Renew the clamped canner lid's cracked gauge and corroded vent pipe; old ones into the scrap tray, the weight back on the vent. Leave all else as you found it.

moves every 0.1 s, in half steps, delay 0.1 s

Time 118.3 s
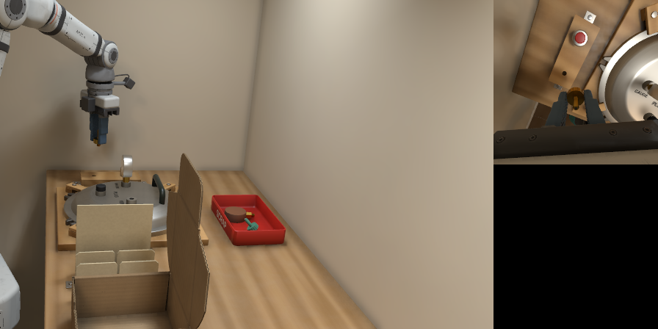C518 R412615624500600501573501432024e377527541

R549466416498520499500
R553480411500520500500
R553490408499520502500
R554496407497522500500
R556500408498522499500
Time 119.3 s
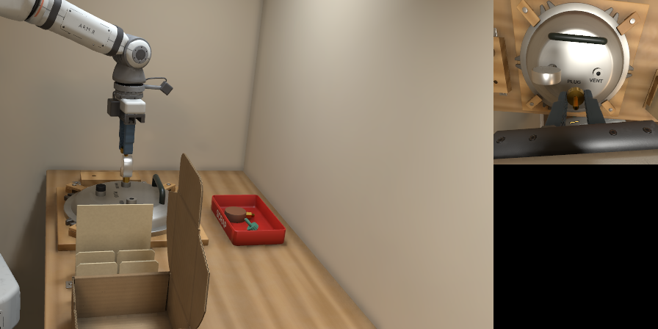C518 R440609578500600501543501410024e373523521

R524568460498508499500
R511562481500504500500
R502538494
hold
R500500500
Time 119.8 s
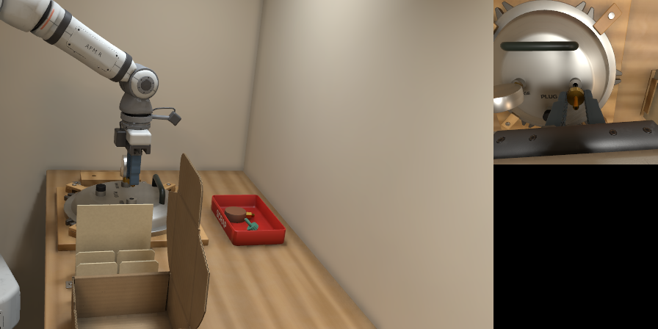C518 R445623570500600500538500407024e376524523

hold
hold
hold
R500518500
R499536502
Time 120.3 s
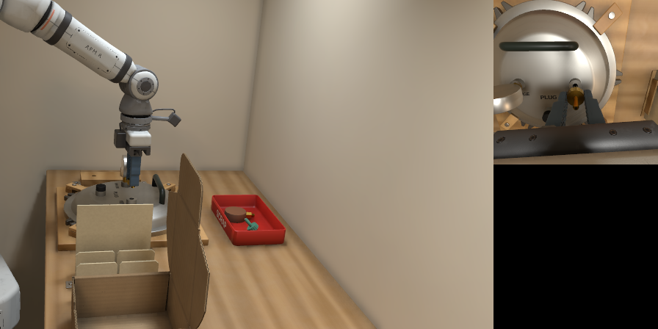C518 R445623571500600500538500407024e377524523

R497536500
R498524499
R500516500
R500514500
R500510500
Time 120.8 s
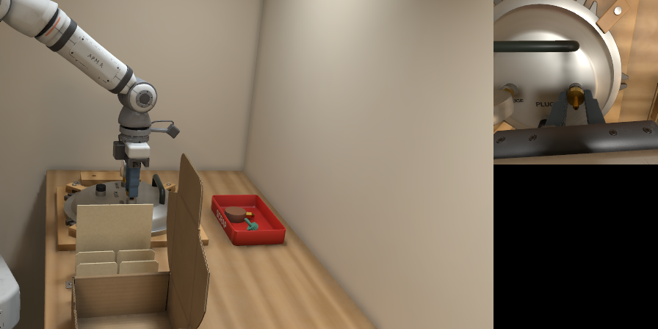C518 R445631571500600500538500407024e380524525

R500504500
hold
hold
R500502500500544500500
R500502500498588499500
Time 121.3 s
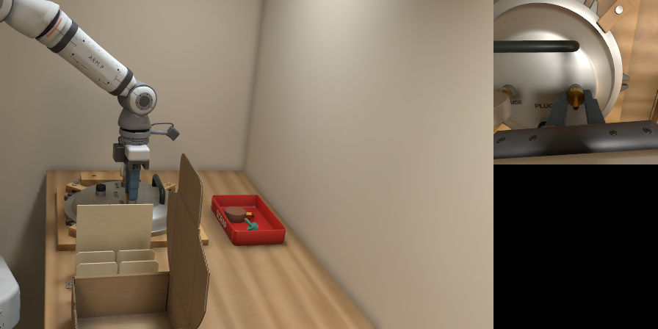C518 R445631570500600500527500404024e380524525

R500502500498606499500
R500502500498608499500
R500502500498610499500
R501502498498610499500
R501502498498608499500
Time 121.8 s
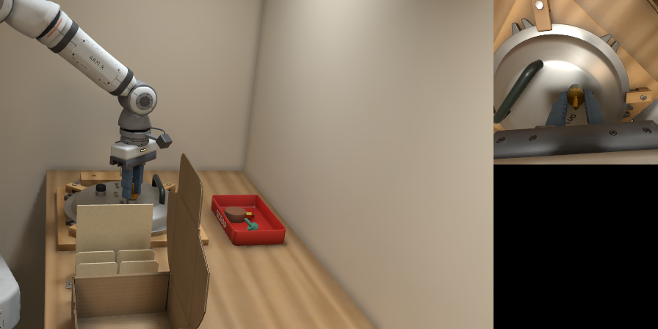C518 R445631571500600500436500423024e380524526

R500502497498608499500
R500502497498608499500
R500502497498610499500
R500502497498610499500
R498502496498608499500
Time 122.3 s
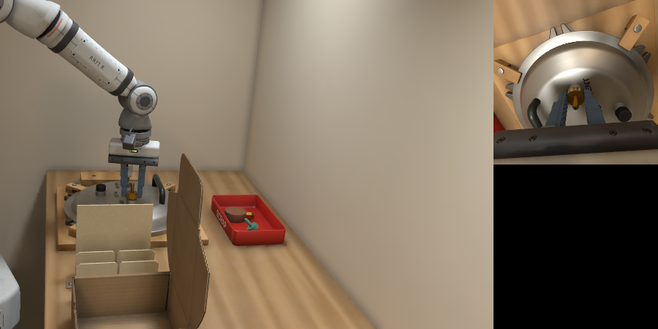C518 R445631571500600500400500509024e380524526

R497500497498608499500
R497500497498610499500
R497500497498610499500
R497500497498610499500
R496500499498608499500
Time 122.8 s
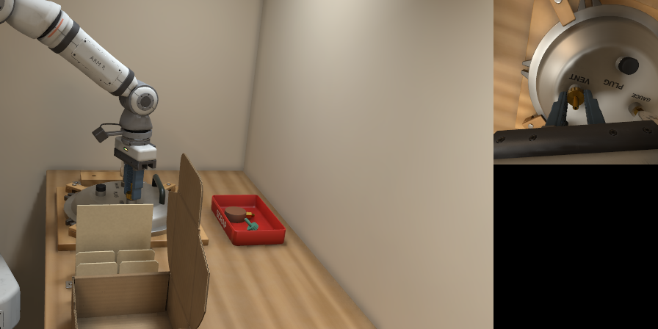C518 R445631571500600501452499588024e380524526

R496500499498608499500
R496500499498610499500
R496500499498610499500
R494500500497608500500
R494500500499608502500
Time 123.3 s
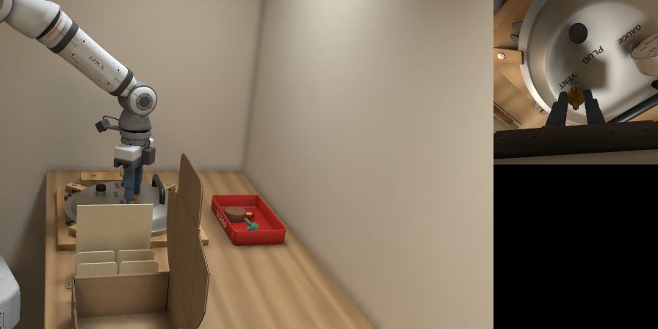C518 R445631570501600501545499589024e380524525

R496500502499610502500
R496500502500610500500
R496500502500608500500
R496500502500608500500
R497500503500610500500
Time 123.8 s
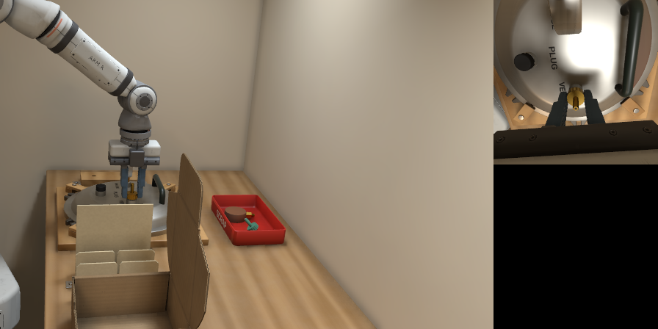C518 R445631570500600500599500513024e380524525

R497500503500610500500
R499500502501608498500
R499500502500602497500
R499500502500566497500
R499500502498526499500
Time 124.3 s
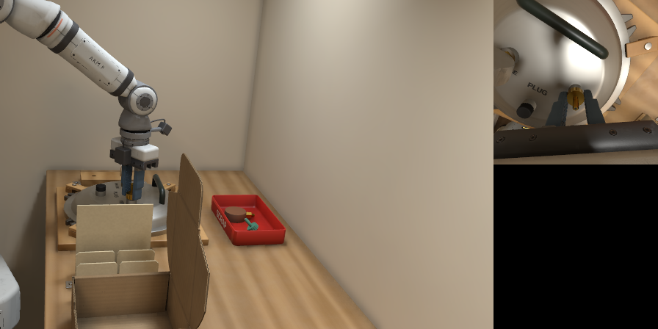C518 R445631570500600500576500435024e380524526

hold
hold
R499500502500500500510
hold
hold
hold
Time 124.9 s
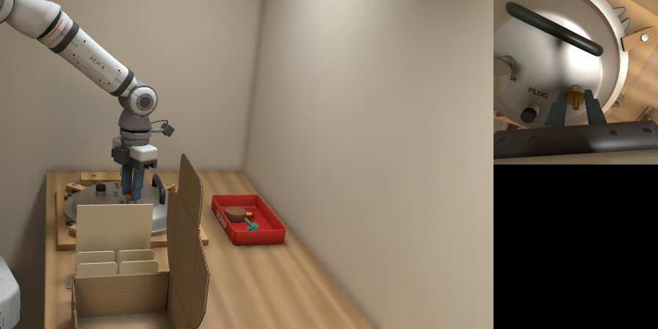C518 R444632571499600500573500432034e380524526

R500500500498492499500
R500498500500454500500
R500498500500414500500
R501500498502392501500
R500500500502388501500
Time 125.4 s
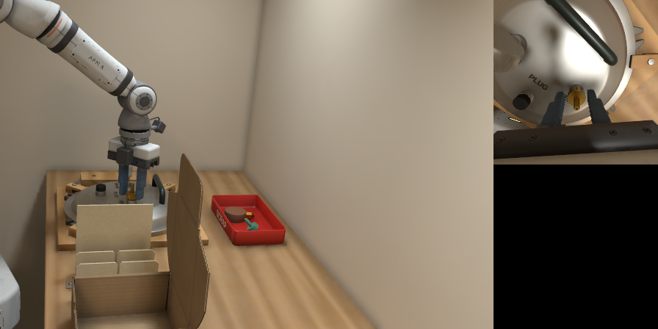C518 R444631571500600500594500467034e380524526

R502500501500388503500
R500500500499388502500
R500500500500386500500
R500500500502386501500
R500498500500388503500
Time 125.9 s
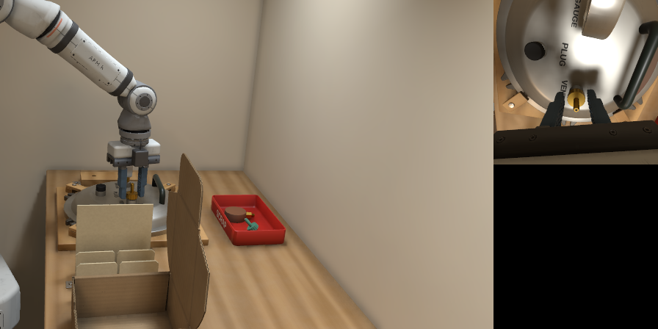C518 R444631571500600500571500571034e380524526

R500500500499388502500
R500500500500386500500
R500500500500386503500
R500500500500388503500
R500500500500388503500
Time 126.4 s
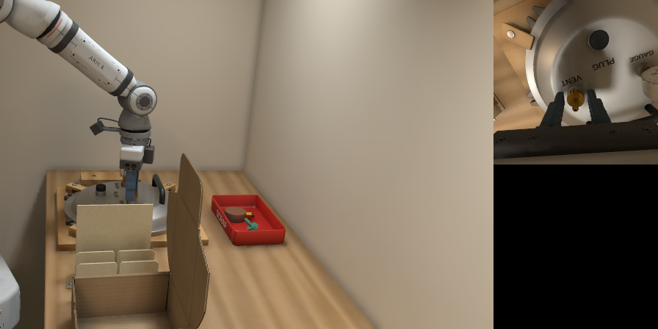C518 R445632571500600500477500597034e380524526

R500498500500388500500
R502500501500386500500
R500500500500386503500
R500500500500388503500
R501500498500388500500
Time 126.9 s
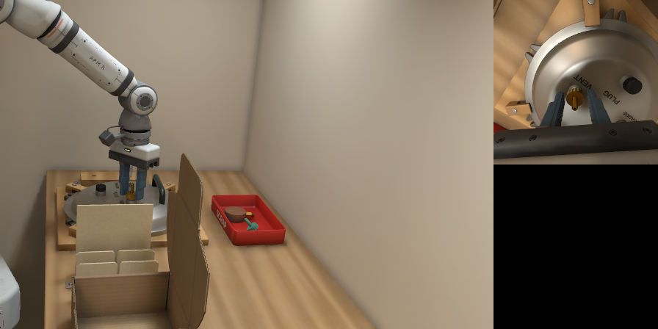C518 R445631571499600500405499531034e380524526

R500500500500388500500
R500500500499386502500
R500500500500394503500
R500500500502432501500
hold
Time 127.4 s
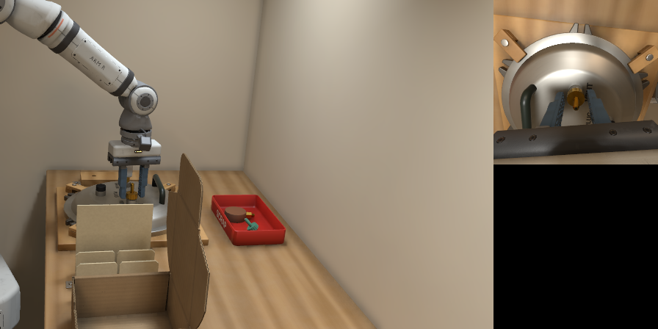C518 R445632571500600500415500447034e380524526

R500498500500496500500
hold
hold
R500500500500500500466
hold
hold
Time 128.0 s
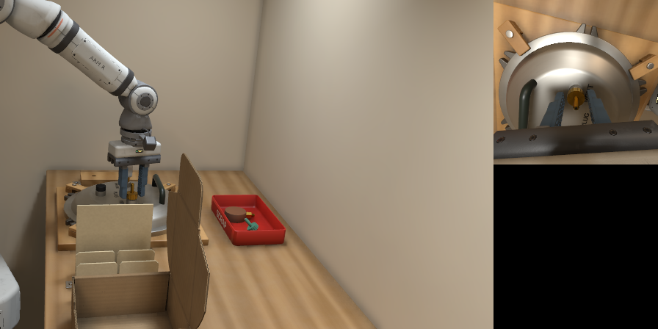C518 R445631571500600500418500443034e380524526

hold
R500500500
hold
R500500500500508500500
R500500500498546499500
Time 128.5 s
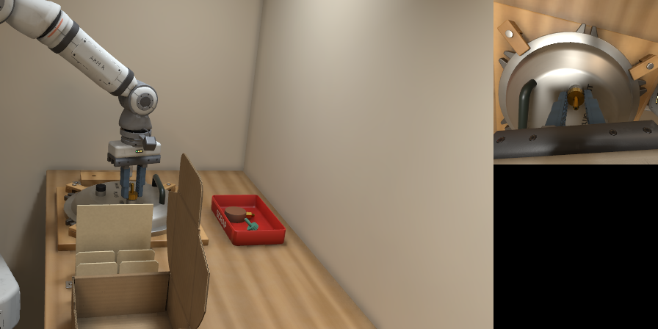C518 R445631571500600500417500445024e380524526

R500500500500588497500
R500500500500608497500
R500500500500612497500
R500500500500612497500
R500500500501612498500
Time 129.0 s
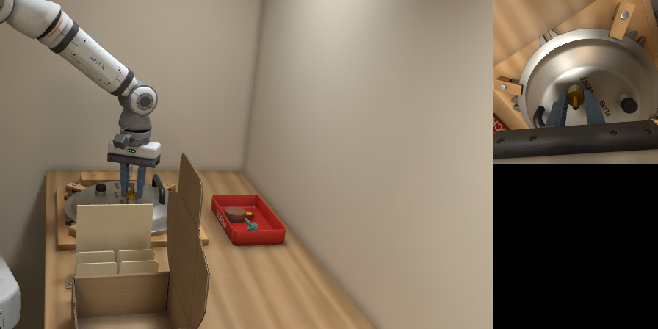C518 R445631571500600500405500531024e380524526

R500500500500614497500
R500500500500614497500
R500500500498614499500
R499500502498612499500
R499500502498612499500
